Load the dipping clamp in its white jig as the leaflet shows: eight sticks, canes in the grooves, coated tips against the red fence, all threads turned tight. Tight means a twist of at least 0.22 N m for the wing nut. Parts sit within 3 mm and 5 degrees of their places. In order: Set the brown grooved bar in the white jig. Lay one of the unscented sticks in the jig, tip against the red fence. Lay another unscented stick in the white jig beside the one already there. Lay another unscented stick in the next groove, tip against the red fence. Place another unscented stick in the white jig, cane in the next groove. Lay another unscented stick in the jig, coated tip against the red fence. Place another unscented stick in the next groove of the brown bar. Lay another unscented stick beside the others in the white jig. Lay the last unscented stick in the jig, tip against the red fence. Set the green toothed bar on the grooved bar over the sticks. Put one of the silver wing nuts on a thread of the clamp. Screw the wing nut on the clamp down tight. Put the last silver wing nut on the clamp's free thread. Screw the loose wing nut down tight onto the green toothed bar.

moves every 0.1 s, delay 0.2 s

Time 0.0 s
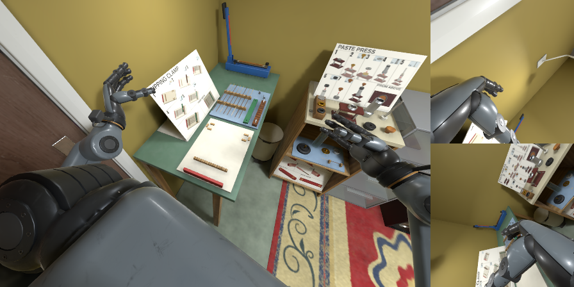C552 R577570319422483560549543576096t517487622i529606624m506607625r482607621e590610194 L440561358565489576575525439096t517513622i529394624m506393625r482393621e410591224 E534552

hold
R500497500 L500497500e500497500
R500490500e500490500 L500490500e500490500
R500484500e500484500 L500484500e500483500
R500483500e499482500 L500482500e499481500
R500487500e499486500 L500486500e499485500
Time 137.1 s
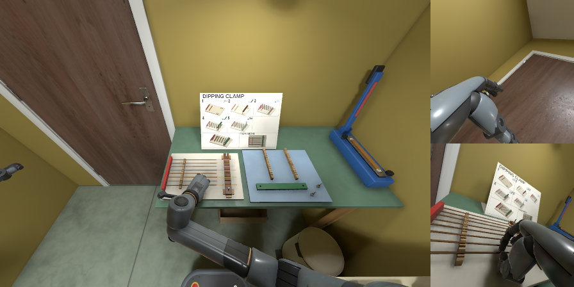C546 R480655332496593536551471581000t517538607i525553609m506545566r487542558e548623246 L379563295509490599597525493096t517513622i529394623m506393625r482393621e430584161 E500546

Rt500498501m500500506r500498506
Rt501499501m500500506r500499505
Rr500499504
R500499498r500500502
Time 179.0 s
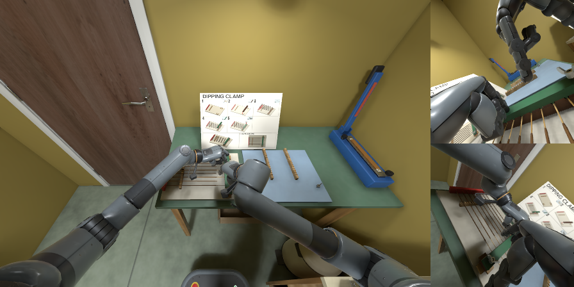C546 R513637326503600498458503591070t517487622i529604624m506544575r487540567e593612251 L512649360558579519426561473000t523456581i523453624m506456575r487460567e422611268 E500546

hold
hold
R500503499500493499500t500512502i500495501
R501505500499486499500t500516501i499490501 Li499508497
R501507501498480499500t500517496i499490500
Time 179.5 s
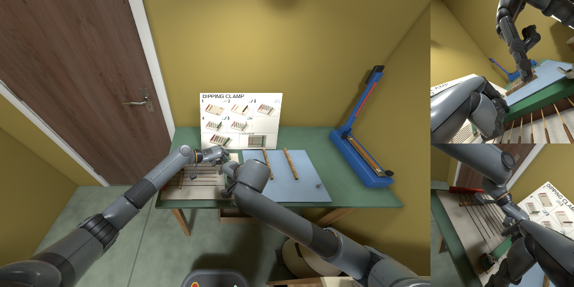C546 R513637326504600498457503590070t517487622i529603624m506544575r487540567e593612251 L512649360558579519426561473000t523456581i523453624m506456575r487460567e422611268 E500546

R501508501497476499500t500513491i499492499 Li499507497
R502509501497474498500t500513485i499493493 Li500506498
R502509501497473498500t500511488i499489487
R501508501497473499500t500510493i499489485
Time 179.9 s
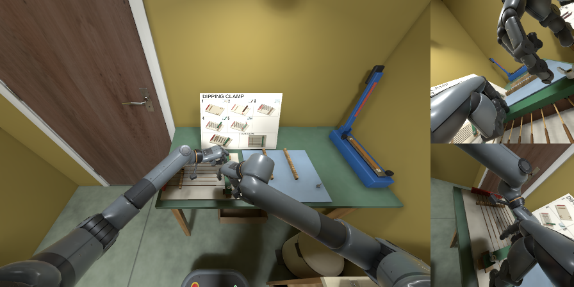C546 R513640326507600497431507572042t517509617i527590625m506544575r487540567e598607254 L512649360558579519426561473000t523456581i523454623m506456575r487460567e422611268 E500546

R500507500497473499500t500510498i499490490 Li500505498
R500506500498473498500t500512500i499490496
R500504499499473497500i499490499
R499502499499473497500t500503500i500494500
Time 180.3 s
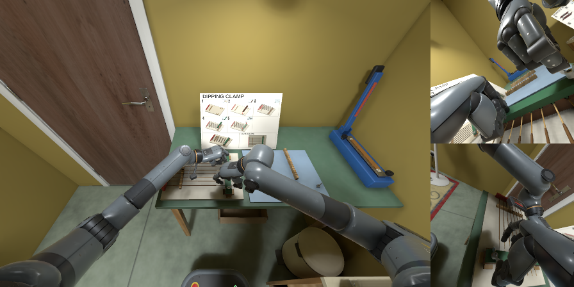C546 R514643327511599497408511538021t517522608i527575609m506544575r487540567e602600262 L512649360558579519426561473000t523457581i523454624m506456575r487460567e422611268 E500546

R499501499499473498500t500499499i500496498m500500499r500500499
R499501499500473498500t500493500i500498500m500499500r500500501
R499501498500473497500t500499500i500496500m500500501r500500501 Li500504498
R499501498500473497500t500502500m500500501
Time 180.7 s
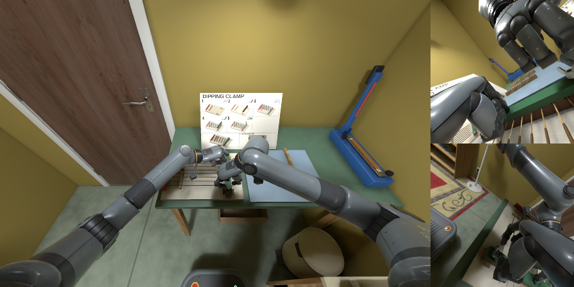C546 R514644327515599501401515498011t517527607i526567608m506544575r487540566e601595270 L512649360558579519426561473000t523457581i523454624m506456575r487460567e422611268 E500546

R499501498500473498500t500504500
R499502498501473498500t500502499i500497499m500500499r500500499 Li500503499
R499501499501473497500t501509497i499491496m500500497r500500497
R500501498501473497500t500501500i500500501m500500499r500500499
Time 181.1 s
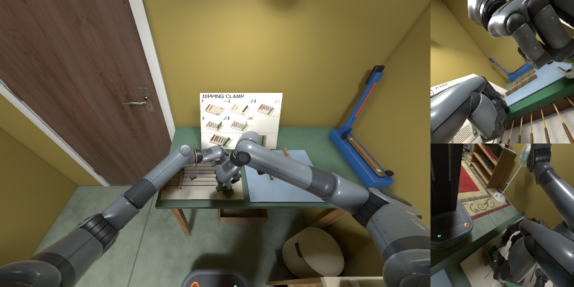C546 R513644326516598509411518459009t517528608i525563609m506544575r487540567e597591277 L512649360558579519426561473000t523457581i523453624m506456575r487460567e422611268 E500546

R500500498502474498500t500504499i500497499m500500499r500500499 Li500504498
R500501498502474498500t499497501i500505502m500500502r500500501
R500501499502474498500r500500501
R499501499501478498500m500500501 Li500503499
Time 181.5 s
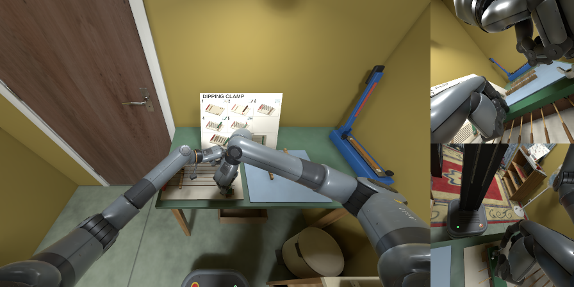C546 R513644326514597518435523427003t518532606i525559608m506544574r487540565e593588283 L512649360558579519426561473000t523456581i524453624m506456575r487460567e422611268 E500546

R500500499501484498500t500499501 Li500502499
R500501498500491499500 Li500503499
hold
Li500503499
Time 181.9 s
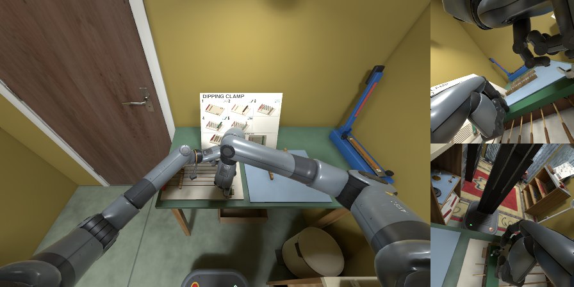C546 R513644326510597523460525412007t517530607i525563609m506544575r487540566e589586287 L512649360558579519426561473000t523456581i524452624m506456575r487460567e422611268 E500546

R501501499501500500500 Li500505498
hold
Li500505498
hold
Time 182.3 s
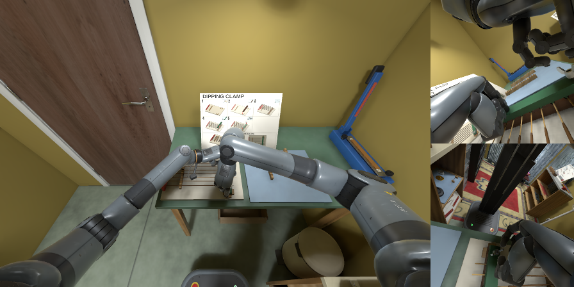C546 R513644326510597524461526412007t517530608i525563609m506544575r487540566e589586288 L512649360558579519426561473000t523456581i524452624m506456575r487460567e422611268 E500546

Li500505498
R500502499
R500507499 Li500506498
R500513499500501500500
R500514500 Li499507497
R500512500499504500500 Li500506497
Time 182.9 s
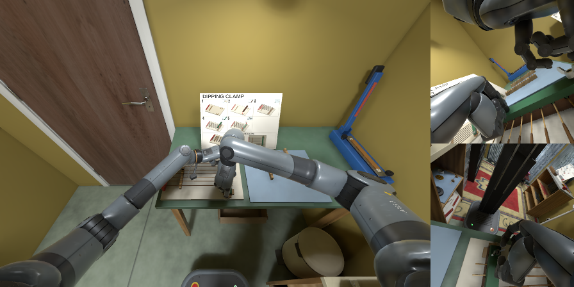C546 R513646326510597523460525412007t517530608i525563609m506544575r487540566e589587287 L512649360558579519426561473000t523456581i523453624m506456575r487460567e422611268 E500546

R500508500498524502500
R501504501497546503500 Li499507497
R503502501497556504500 Li499506498
R503502501498558505500
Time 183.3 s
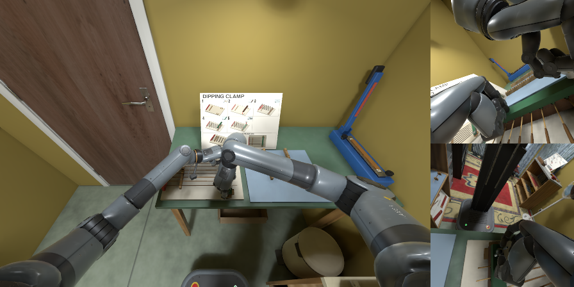C546 R513650326514597518439523424007t517530608i525563609m506544575r487540566e589589285 L512649360558579519426561473000t523456581i523453623m506456575r487460567e422611268 E500546

R503502501499558505500
R503501500500558506500
R503501500501558506500i500499500
R503501499502558505500e496527465
